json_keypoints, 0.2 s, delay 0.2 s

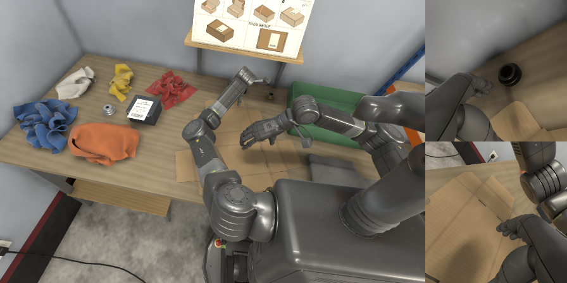R 367 115 106, 13 0 -99, -26 96 -3, 96, tips 15 -12 123, 21 105 124, 4 106 125, -13 106 122, -28 104 102. L 695 198 44, 1 0 -100, -99 -17 -1, 96, tips 15 12 123, 21 -106 124, 4 -106 125, -12 -107 122, -28 -104 102. Base. Camera -66 286 734, 56 1 -83, 11 -99 6
{"right": {"points": [350.8, 114.9, 224.5, 381.8, 59.2, 107.5, 351.4, 171.1, 103.7], "thumb": [15.0, -11.7, 123.2], "index": [21.1, 105.3, 124.4], "middle": [4.0, 105.9, 125.3], "ring": [-12.5, 106.2, 121.6], "little": [-28.1, 104.0, 102.5]}, "left": {"points": [694.6, 198.0, 164.3, 638.1, 188.1, 44.0, 752.4, 207.4, 44.6], "thumb": [15.1, 12.0, 123.1], "index": [21.1, -105.7, 124.2], "middle": [4.0, -106.2, 125.3], "ring": [-12.5, -106.9, 121.5], "little": [-28.1, -104.4, 102.2]}, "base": [0.0, 0.0, 0.000]}

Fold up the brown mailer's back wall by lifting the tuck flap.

{"right": {"points": [349.8, 116.2, 164.5, 376.8, 73.1, 47.1, 353.5, 159.0, 44.0], "thumb": [15.2, 6.5, 124.5], "index": [21.0, 86.5, 125.6], "middle": [4.0, 86.5, 125.3], "ring": [-12.5, 86.6, 121.7], "little": [-28.1, 96.0, 106.5]}, "left": {"points": [694.8, 197.6, 163.9, 638.3, 187.8, 43.6, 752.6, 207.1, 44.2]}}
